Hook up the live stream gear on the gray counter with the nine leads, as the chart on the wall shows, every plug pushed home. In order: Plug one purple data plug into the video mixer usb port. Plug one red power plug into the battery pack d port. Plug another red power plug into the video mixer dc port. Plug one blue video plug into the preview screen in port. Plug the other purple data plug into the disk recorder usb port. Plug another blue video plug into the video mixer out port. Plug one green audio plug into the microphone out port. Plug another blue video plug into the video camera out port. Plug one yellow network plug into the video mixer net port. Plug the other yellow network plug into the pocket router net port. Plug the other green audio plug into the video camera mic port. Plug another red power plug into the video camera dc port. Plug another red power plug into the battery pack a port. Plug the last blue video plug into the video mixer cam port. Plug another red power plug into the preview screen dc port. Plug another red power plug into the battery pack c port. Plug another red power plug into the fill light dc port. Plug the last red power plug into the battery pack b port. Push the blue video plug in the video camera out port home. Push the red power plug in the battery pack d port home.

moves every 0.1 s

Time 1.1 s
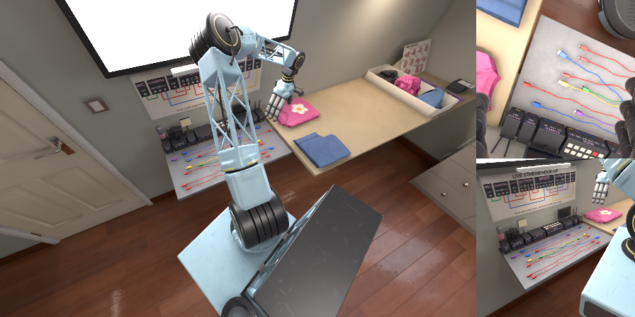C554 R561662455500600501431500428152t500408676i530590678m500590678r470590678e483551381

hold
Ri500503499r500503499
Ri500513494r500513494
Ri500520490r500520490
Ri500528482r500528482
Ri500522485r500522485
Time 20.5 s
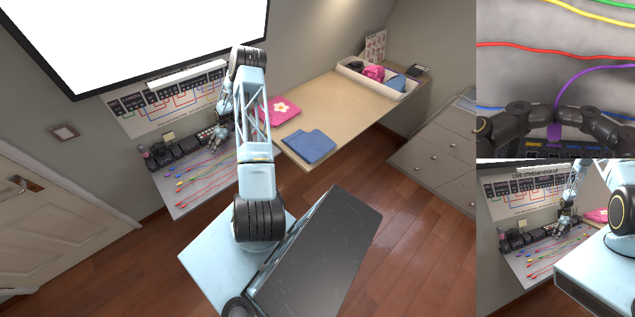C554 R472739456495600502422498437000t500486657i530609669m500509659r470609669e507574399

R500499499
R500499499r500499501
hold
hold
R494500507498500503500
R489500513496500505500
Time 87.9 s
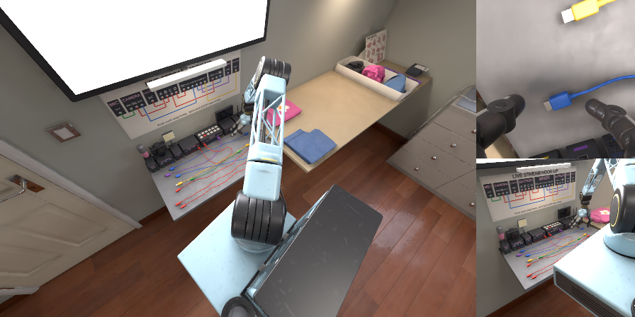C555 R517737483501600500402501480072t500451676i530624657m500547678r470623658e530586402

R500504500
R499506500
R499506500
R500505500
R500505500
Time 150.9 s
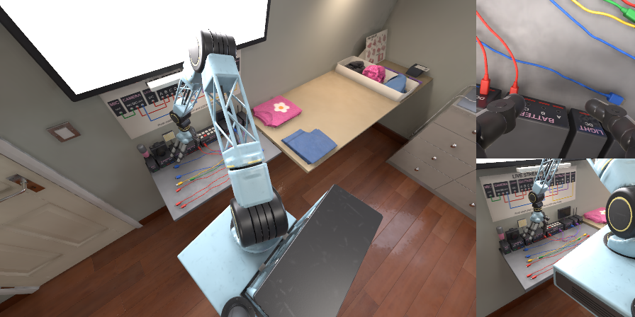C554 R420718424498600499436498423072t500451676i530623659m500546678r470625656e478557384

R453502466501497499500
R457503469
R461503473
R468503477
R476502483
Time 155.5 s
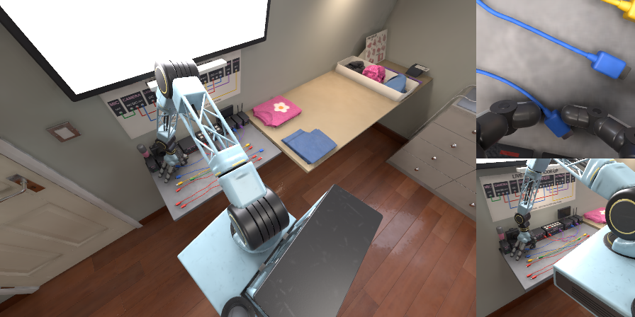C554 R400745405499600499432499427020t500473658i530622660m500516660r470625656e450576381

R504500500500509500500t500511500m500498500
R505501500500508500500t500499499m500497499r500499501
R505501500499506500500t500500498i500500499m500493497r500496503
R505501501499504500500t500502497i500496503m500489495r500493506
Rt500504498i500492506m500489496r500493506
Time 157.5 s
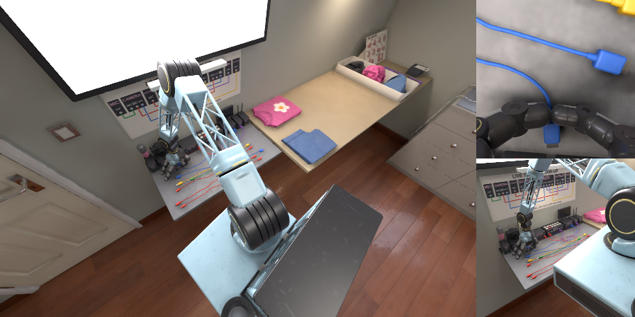C554 R401745406498600498424497436000t500483657i530617664m500505659r470615664e452575382

R498501501i500501499
R498501501
R498502501i500501499
hold
R498501501i500498501
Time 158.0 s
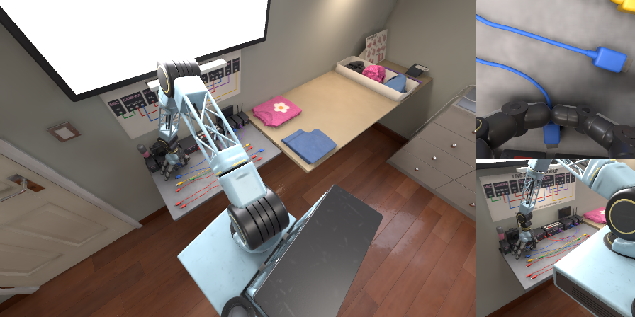C554 R401745406498600498424497435000t500483657i530617663m500505659r470616664e452575382

hold
Ri500498501
hold
hold
Ri500509493r500509492
hold
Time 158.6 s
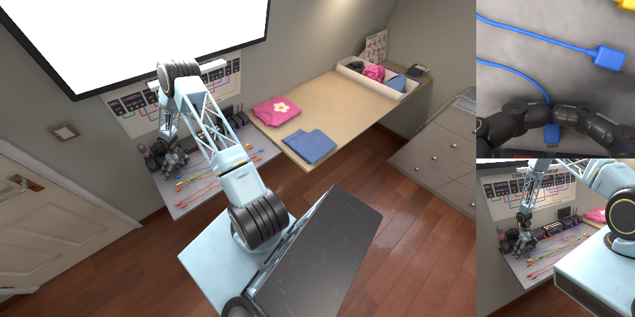C554 R401745406498600498424497436000t500483657i530616663m500505659r470617663e452575382

Ri500509492r500509492
R499501501i500507494r500504497
Ri500504497r500501500
hold
hold
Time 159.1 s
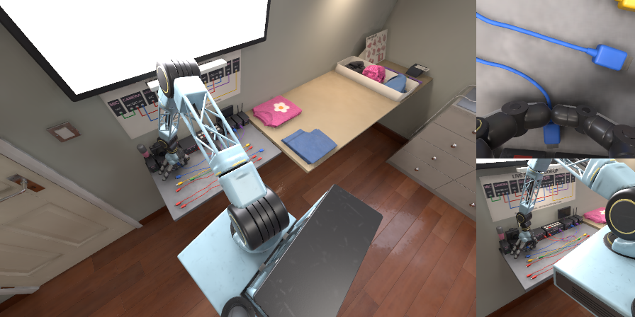C554 R401745407498600499423498436000t500483657i530627654m500505659r470625656e451575382

hold
hold
R506487500
R515473501
R529464504
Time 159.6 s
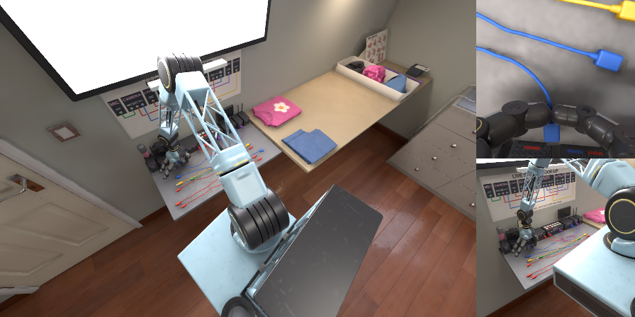C554 R405739407498600499424498436000t500483657i530627655m500505659r470625657e454571381

R540468507
R548477512500501501500
R551485516
R553492521500501501500
R552496524500501502500
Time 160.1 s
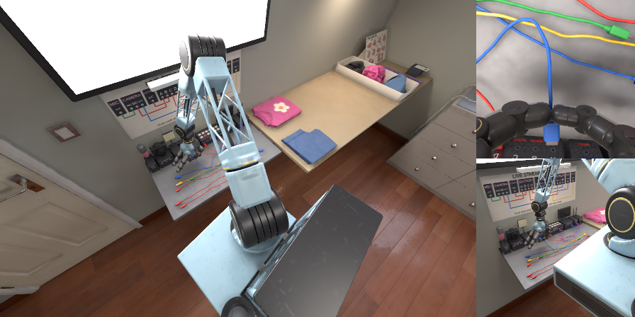C554 R429730415496600500423497436000t500483657i530627655m500505659r470625657e473559383

R551499528
R549501531500501501500
R545503535500501501500
R543505537500501502500
R541507540501501502500
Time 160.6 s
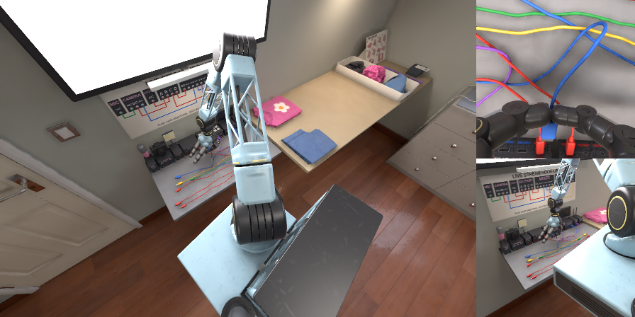C554 R453731431494600500422495437000t500483657i530627655m500505659r470625657e496561391

R537509542
R529512542
R521515539
R513516534
R506515527
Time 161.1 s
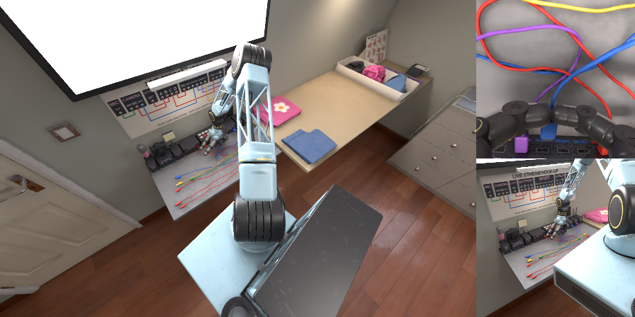C555 R464738450493600500422495438000t500483657i530627655m500505659r470625657e510573398

R503509515
R501504505
hold
hold
hold
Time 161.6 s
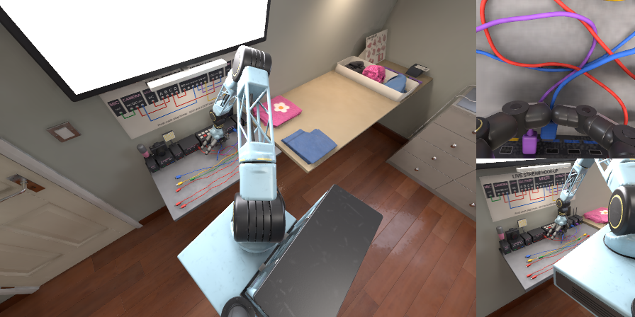C555 R465739453493600501422495438000t500483657i530627655m500505659r470625657e511576400

hold
hold
R494499501502499503500
R489499502503498506500
R489499504
R492500506
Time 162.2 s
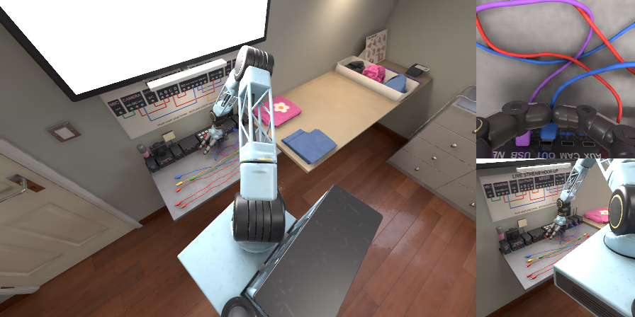C554 R461739454488599503423493436000t500483657i530627655m500505659r470625657e512577400

R495500506500500501500
Ri500499501r500502498
hold
Rr500503497
hold
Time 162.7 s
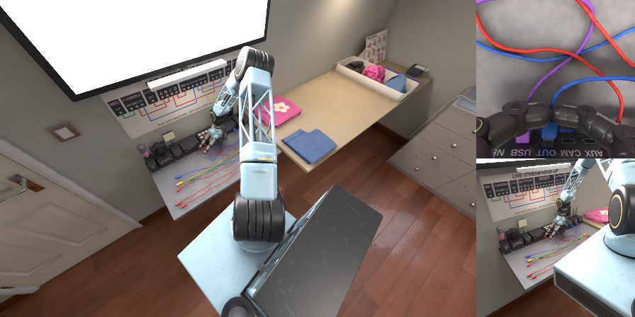C554 R461739455488599503423492436000t500483657i530626655m500505659r470625657e513577400

hold
hold
R498500503
R497499505
R496499508
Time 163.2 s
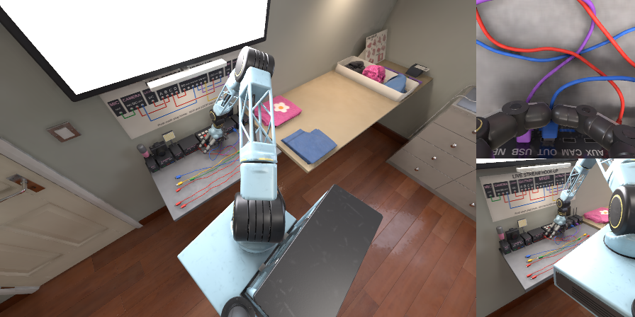C554 R461739455488599503423492437000t500483657i530626655m500505660r470626656e513578401

R496499508
R495500508
R494500508
hold
R492500508
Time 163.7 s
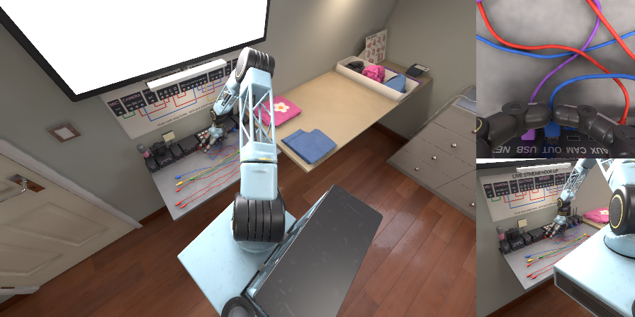C554 R461739457488599503423492437000t500483657i530626655m500506660r470626656e513578401

hold
hold
R491500508
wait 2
R491500507
hold
R492500506
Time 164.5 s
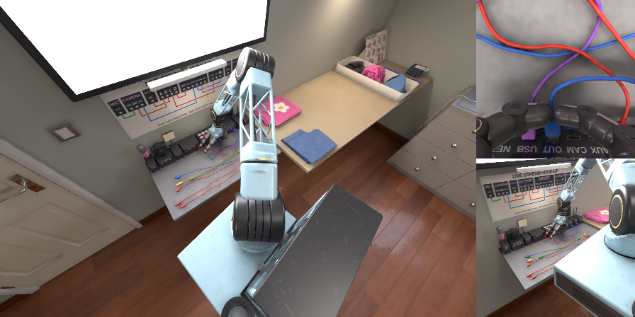C554 R461739457488599503423492436000t500483657i530626655m500506660r470626656e513578401

R497499500
R501499494
R499501493
R497504494499499501500
hold
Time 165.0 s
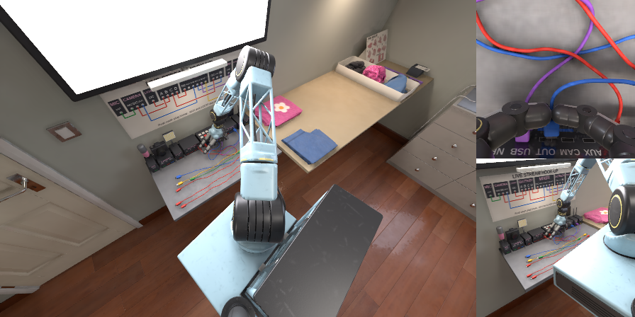C554 R461739455487599503424492436000t500483657i530626655m500506660r470626656e514577400

hold
R500500500499500500500
Rm500496498
R500500499
hold
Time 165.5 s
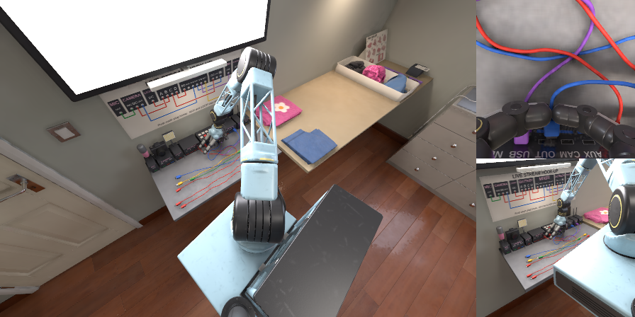C555 R461739454486599502424491436000t500484657i530626655m500506660r470626656e515578401

hold
hold
R503500501500501500500
R505499503
R503499505
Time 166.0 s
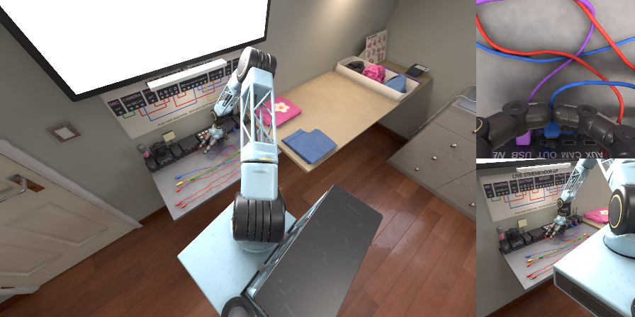C554 R462739455486599502423491436000t500484657i530626655m500506660r470626656e516578401

R499500506
R497500504
hold
hold
hold
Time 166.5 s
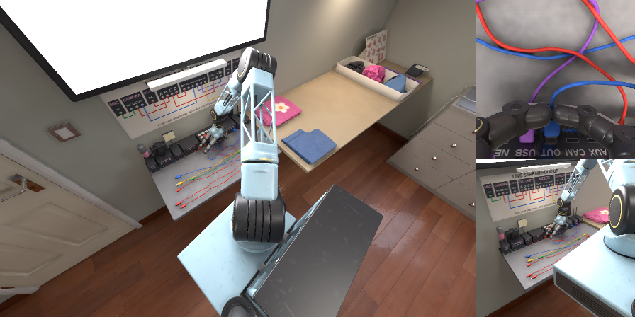C554 R462739456487599502423491437000t500484657i530626655m500506660r470626656e515579401

hold
hold
R501500499
R503499496
R503498497500500499500
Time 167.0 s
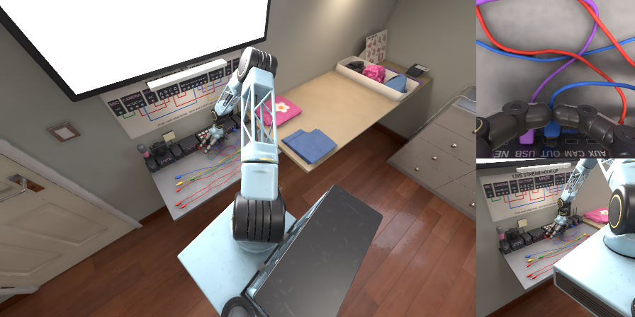C555 R463739455486599502423491436000t500484657i530626655m500506660r470626656e516578400

R502497499501500499500
hold
R500498500
hold
hold
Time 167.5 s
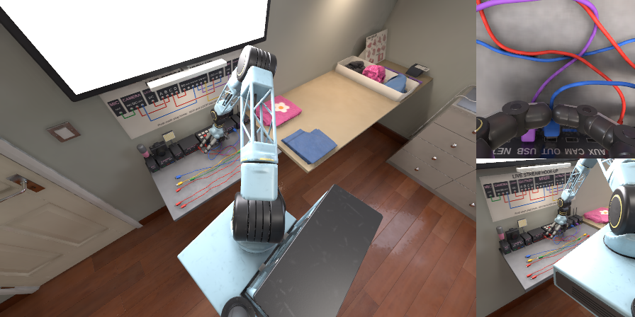C554 R463738455487599503423492436000t500484657i530626655m500506660r470626656e515577400

hold
R498501502500499499500
R496502505
hold
hold
hold
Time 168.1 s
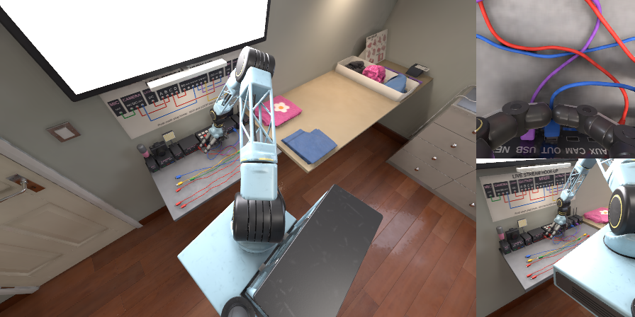C554 R462739456488599503424493436000t500484657i530626655m500506660r470626656e514578400

hold
hold
R499500501
R497500503
R495501505500501501500
